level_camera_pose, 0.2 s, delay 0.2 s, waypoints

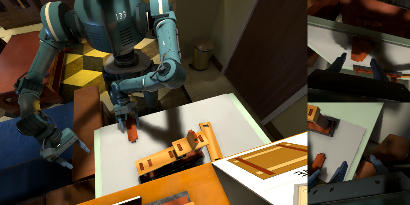R -344 564 137, 33 90 -29, -65 -1 -76, 70. L -171 662 323, 16 76 -63, 97 0 24, 72. Base. Camera 705, -6 82 57, 100 7 0
R414641284533590471435499424070 L457666331516576437597500524072 B500500500

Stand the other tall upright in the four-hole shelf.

L457670331515577438597501525072
